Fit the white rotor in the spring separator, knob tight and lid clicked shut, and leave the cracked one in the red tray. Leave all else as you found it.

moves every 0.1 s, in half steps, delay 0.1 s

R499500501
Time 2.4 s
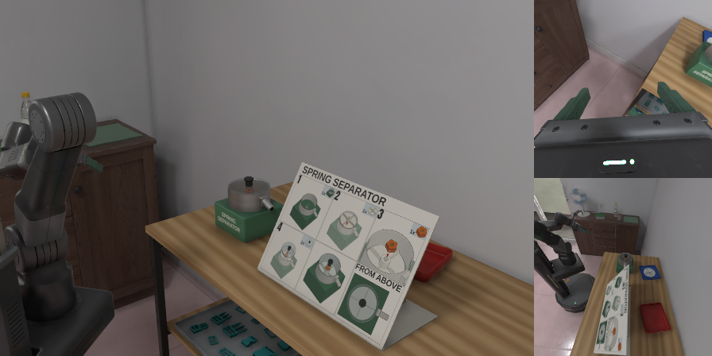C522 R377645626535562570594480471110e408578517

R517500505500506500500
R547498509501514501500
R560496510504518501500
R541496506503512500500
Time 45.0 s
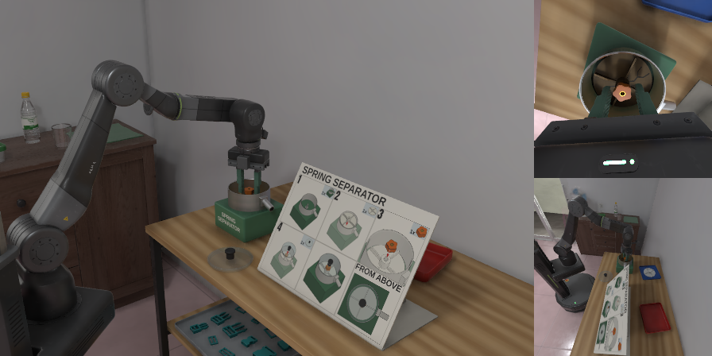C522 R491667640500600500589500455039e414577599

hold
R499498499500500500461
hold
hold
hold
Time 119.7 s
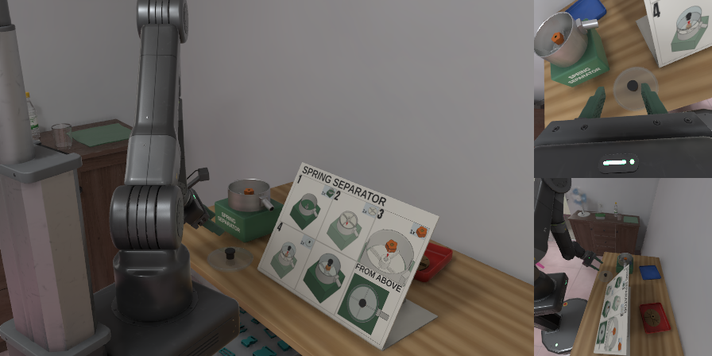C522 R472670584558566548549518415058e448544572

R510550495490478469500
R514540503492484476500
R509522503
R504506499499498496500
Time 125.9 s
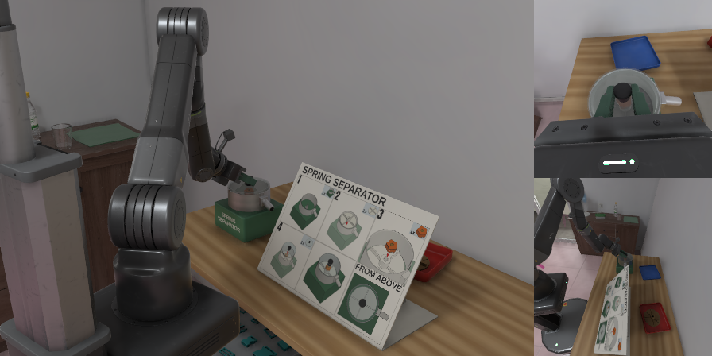C522 R493659640563557554565500424026e460543571

R499518496
R499522496
R498522495
hold
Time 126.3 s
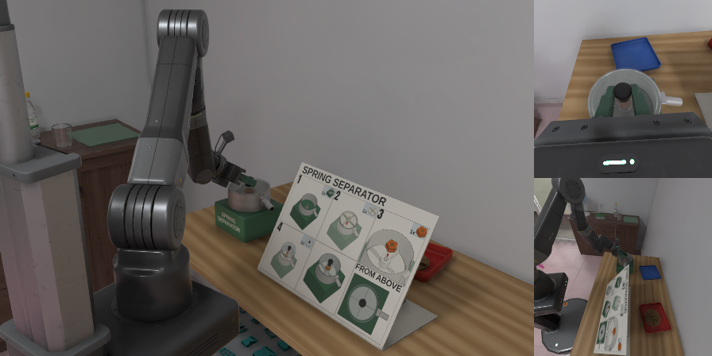C522 R493659641563555555565500424026e460545572

hold
R498516495
R498508495
R498500495
R498494495
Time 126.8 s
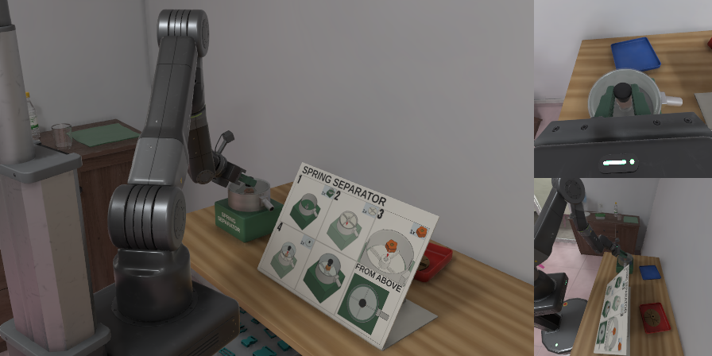C522 R493659641563556554565500424026e460544571

R499492496
hold
hold
R498492495500500500534
hold
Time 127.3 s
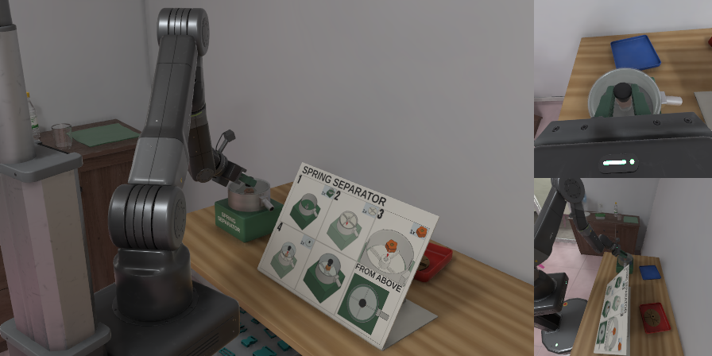C522 R493659641562557554565500424026e460543570

hold
hold
hold
R501500498
R496492494
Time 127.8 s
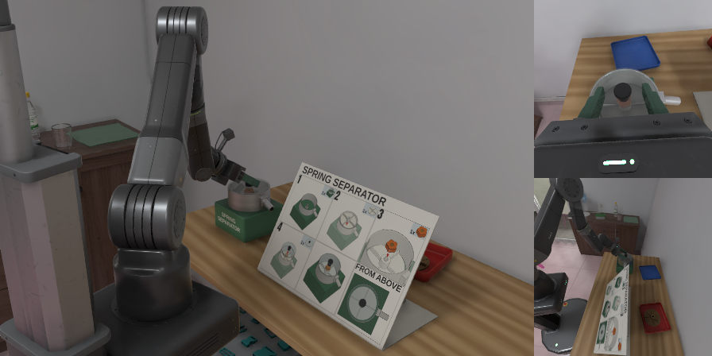C522 R492658640562557554565500424060e460543570

R483472481
R470450470
R460436462
R458430462
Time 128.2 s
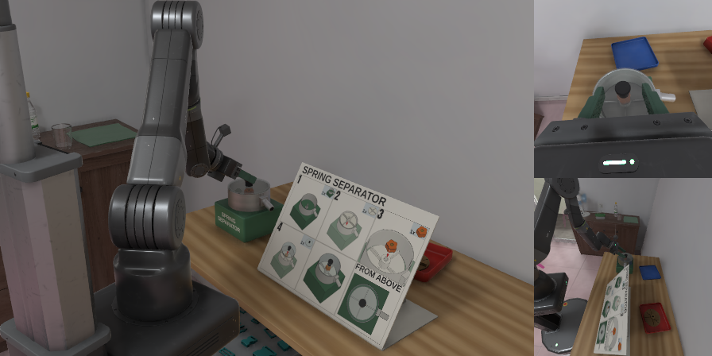C522 R488651636562557554565500424060e455535562

R460428462
R467436467
R475450474
R486468485
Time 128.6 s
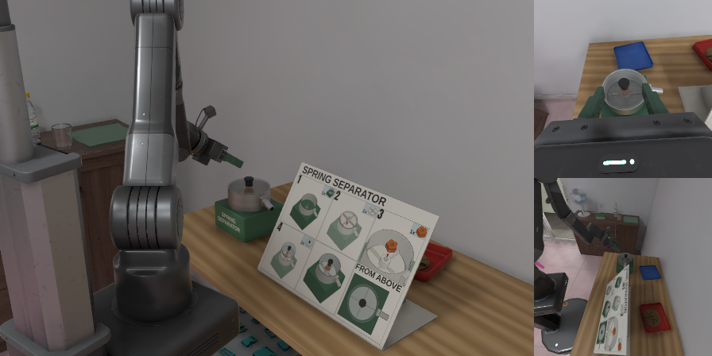C522 R480637629562557554565500424060e449525550

hold
hold
R501500498
hold
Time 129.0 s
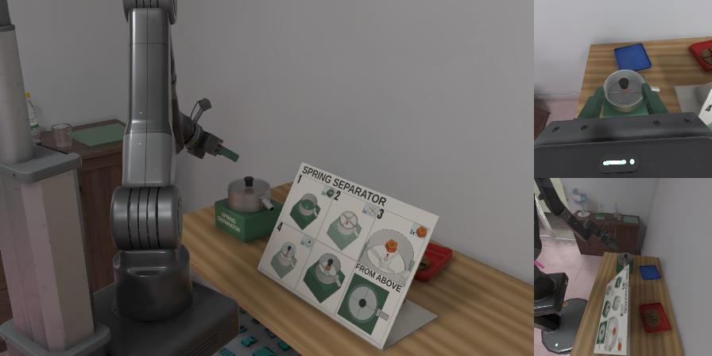C522 R479634628562557554565500424060e449525548

hold
hold
hold
hold
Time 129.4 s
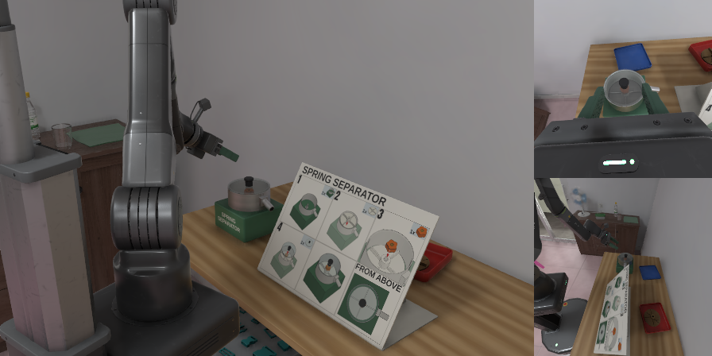C522 R479634628562557553565500424060e448524548

hold
hold
hold
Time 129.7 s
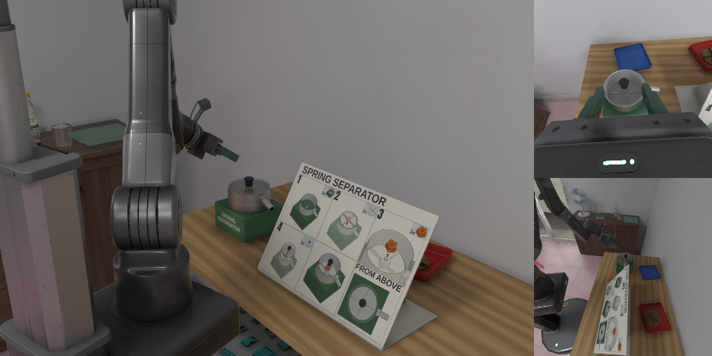C522 R479634628562557553565500424060e448525548

R501498498
done
